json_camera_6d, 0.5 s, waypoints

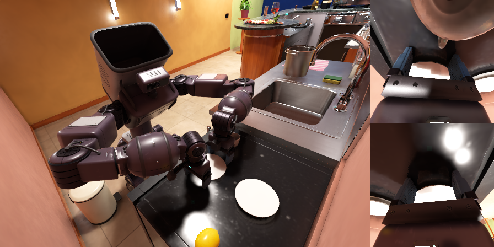R 46 204 668, 12 79 61, -71 -36 61, 80. L 149 135 746, 4 84 54, 71 36 -61, 80. Camera 570, -9 -81 -58
{"right": {"position": [0.046, 0.204, 0.668], "rotation": [-0.698, 0.499, -0.514, -0.706, -0.362, 0.608], "gripper": 0.080}, "left": {"position": [0.149, 0.135, 0.746], "rotation": [0.708, -0.405, 0.579, 0.705, 0.356, -0.613], "gripper": 0.080}}

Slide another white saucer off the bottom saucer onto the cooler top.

{"right": {"position": [0.044, 0.181, 0.645], "rotation": [-0.697, 0.506, -0.509, -0.707, -0.363, 0.607], "gripper": 0.094}, "left": {"position": [0.153, 0.109, 0.729], "rotation": [0.714, -0.395, 0.578, 0.700, 0.357, -0.619], "gripper": 0.094}}
